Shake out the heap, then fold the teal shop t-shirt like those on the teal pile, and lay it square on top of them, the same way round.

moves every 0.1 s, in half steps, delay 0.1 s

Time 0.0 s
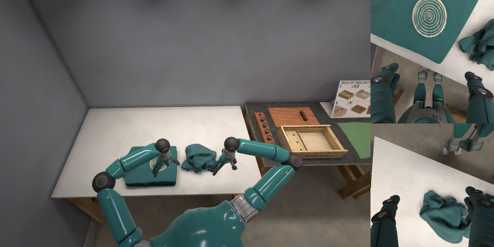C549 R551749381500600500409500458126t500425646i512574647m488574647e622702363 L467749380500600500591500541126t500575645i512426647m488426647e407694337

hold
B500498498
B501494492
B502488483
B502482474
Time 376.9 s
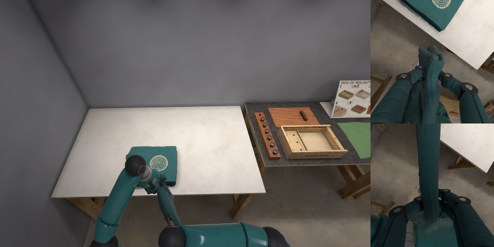C549 R492705284515597517586479547002t500489645i512508647m488508647e556665272 L463705334521598505584479550003t500515645i512495648m488495646e424690275

R490500482500506500500 L499498487499506499500
R493498490
hold
R500500500
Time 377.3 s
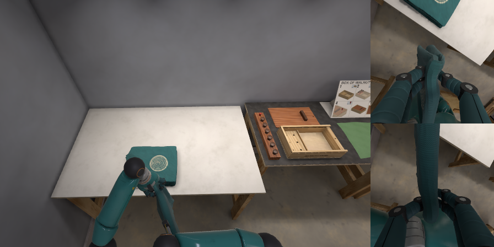C549 R490705281515598516587479544002t500489645i512508647m488508647e554666270 L463705332522598504586479547003t500515645i512495648m488495646e423690274

hold
hold
hold
L500500500
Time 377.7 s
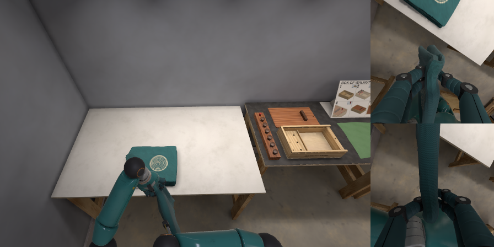C549 R490705281515598516587479544002t500489645i512508647m488508647e554666270 L463705332522598503586479547003t500515645i512495648m488495646e423690275

hold
hold
hold
hold
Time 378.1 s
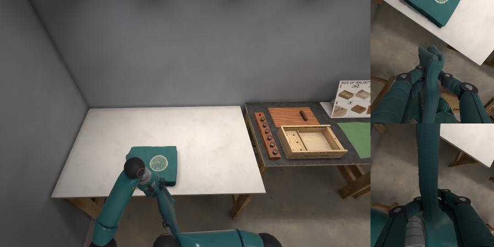C549 R490705281515598516587479544002t500489645i512508647m488508647e554666270 L463705332522598503586479547003t500515645i512495648m488495646e423690274

hold
hold
hold
hold
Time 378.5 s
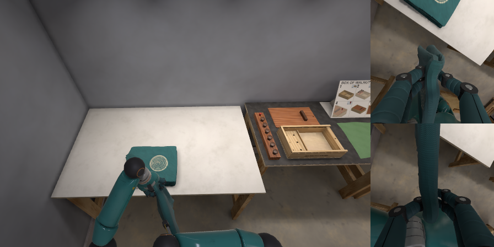C549 R490705281515598516587479544002t500489645i512508647m488508647e554666270 L463705332522598503586479547003t500515645i512495648m488495646e423690274

hold
hold
hold
hold
hold
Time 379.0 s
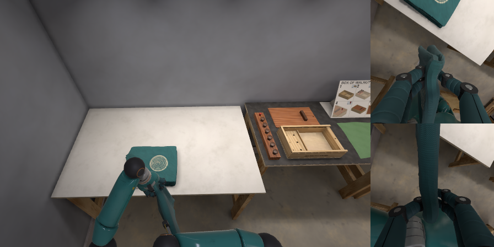C549 R490705281515598516587479544002t500489645i512508647m488508647e554666270 L463705332522598503586479547003t500515645i512495648m488495646e423690274

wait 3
B501501499
B501503499
B501505498
B502507497
B503510496
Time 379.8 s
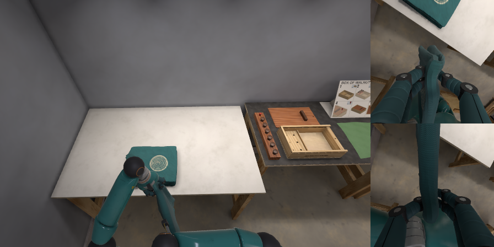C549 R489705282515598516587479544002t500489645i512508647m488508647e552666271 L462705333522598503586479546003t500515645i512495648m488495646e422690276

B503512495
B503514494
B504516493
B505518493
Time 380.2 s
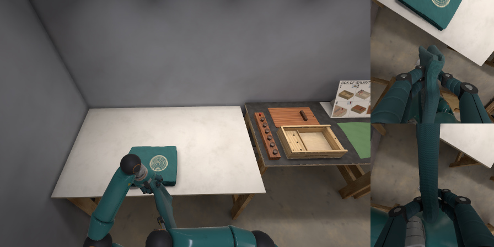C549 R484705284515598516588479542002t500489645i512508647m488508647e547666272 L458705336522598503587479545003t500515645i512495648m488495646e417690280

B505519492
B506521491
B506524490
B507526489
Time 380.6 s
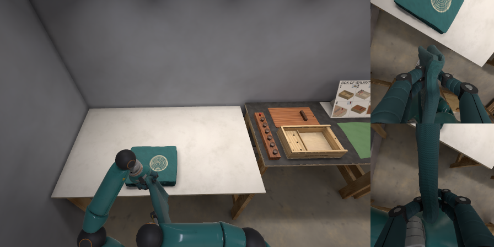C549 R477705288516598515589479540002t500489645i512508647m488508647e539666275 L453705341522598502588479543003t500515645i512495648m488495646e409690286

B507527489
B508528488
B508530487
B508531487
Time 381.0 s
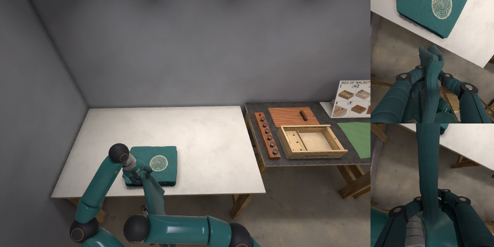C549 R467705294516598515591479537002t500489645i512508647m488508647e529666278 L445705348522598502590479539003t500515645i512495648m488495646e400690294

B509533486
B509535485
B510536485
B510536485
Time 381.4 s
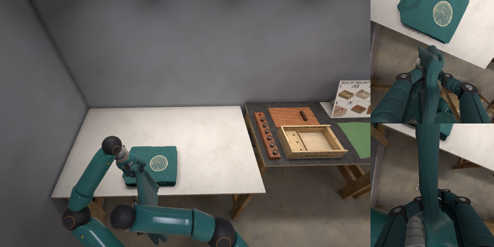C549 R456705302517598514592479533002t500489645i512508647m488508647e517666283 L436705356522598501591479535003t500515645i512495648m488495646e388690304

B510537485
B510538484
B511539483
B511539483
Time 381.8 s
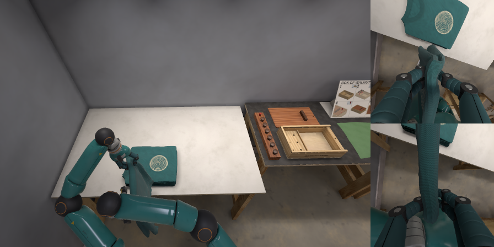C549 R444705311518598513594479528002t500489645i512508647m488508647e504666289 L426705366522598500593479531003t500515645i512495648m488495646e377690317

B511540483
B511541483
B511541483
B511541483
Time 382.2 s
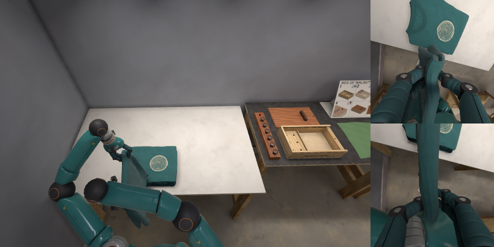C549 R431705321518598512595479523002t500489645i512508647m488508647e491666297 L417705377522598498594479526003t500515645i512495648m488495646e365690330

B511541483
B511540483
B511540483
B511540483
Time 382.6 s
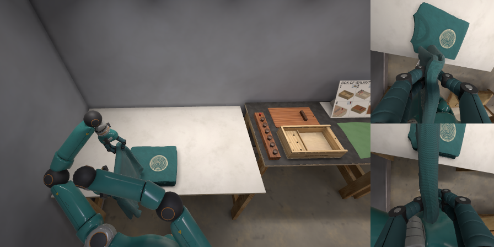C549 R419705332519598511596479518002t500489645i512508647m488508647e477666304 L408705389522598497595479521003t500515645i512495648m488495646e353690345

B511539483
B510539483
B510539484
B510538484
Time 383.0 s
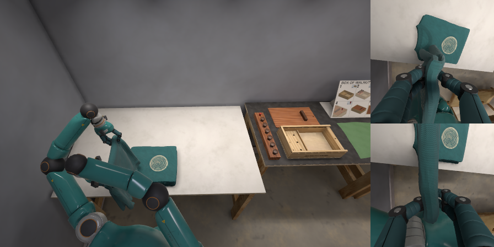C549 R408705343519598510597479514002t500489645i512508647m488508647e465666313 L400705401522598496596479516003t500515645i512495648m488495646e343690359

B510536485
B510535485
B510534485
B509534486
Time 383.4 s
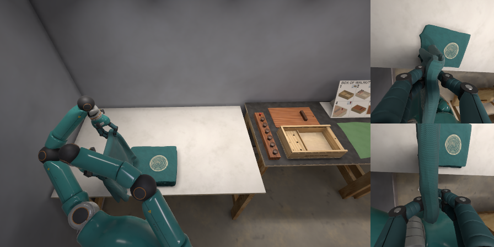C549 R399705354520598509597479509002t500489645i512508647m488508647e454666321 L393705412521598495597479512003t500515645i512495648m488495646e334690373

B508532487
B508531487
B508529488
B507527489
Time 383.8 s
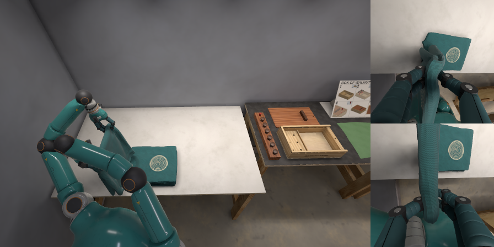C549 R391705364520598508598479505002t500489645i512508647m488508647e445666328 L387705421521598494597479508003t500515645i512495648m488495646e327690385

B507525489
B506524489
B506522490
B505521492
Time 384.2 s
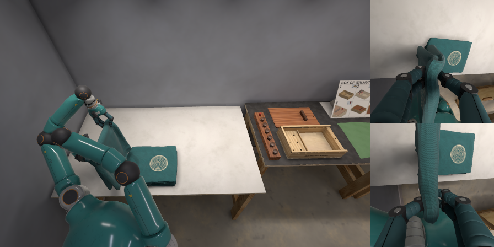C549 R385705371521598508598479502002t500489645i512508647m488508647e438666334 L383705429521598494598479505003t500515645i512495648m488495646e322690395

B505519493
B504516493
B504514494
B503512495
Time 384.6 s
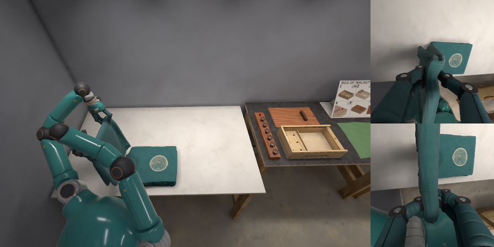C549 R381705377521598507598479500002t500489645i512508647m488508647e433666338 L380705435521598493598479503003t500515645i512495648m488495646e319690401

B503510496
B502508496
B502506497
B501504499
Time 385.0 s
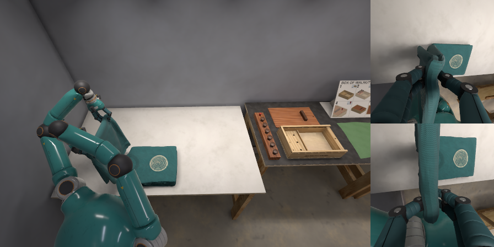C549 R379705380521598507598479499002t500489645i512508647m488508647e431666341 L379705437521598493598479502003t500515645i512495648m488495646e317690405

hold
hold
hold
hold
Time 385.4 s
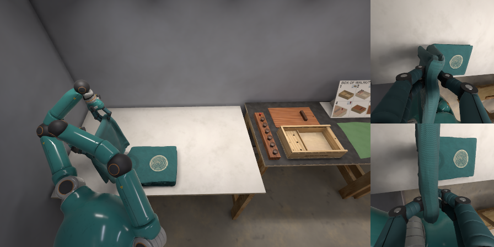C549 R379705380521598507598479499002t500489645i512508647m488508647e430666341 L379705437521598493598479502003t500515645i512495648m488495646e317690405

hold
hold
hold
hold
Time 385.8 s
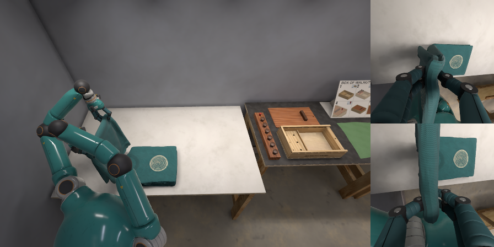C549 R379705380521598507598479499002t500489645i512508647m488508647e430666341 L379705438521598493598479502003t500515645i512495648m488495646e317690405

hold
L500500500
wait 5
R500506500499500501500 L500506500501500501500
R501514499498500504500 L500514500501500504500
